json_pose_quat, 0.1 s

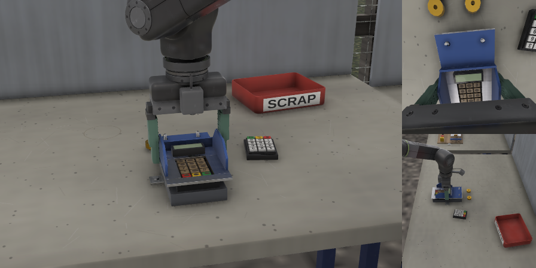R 550 79 47, 0 0 -100, -43 -90 0, 96. Base. Camera -78 519 390, 74 -55 -38, -60 -80 -1
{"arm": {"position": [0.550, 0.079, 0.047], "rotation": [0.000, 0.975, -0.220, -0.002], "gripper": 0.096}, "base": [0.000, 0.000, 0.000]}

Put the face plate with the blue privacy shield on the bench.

{"arm": {"position": [0.550, 0.080, 0.066], "gripper": 0.086}}
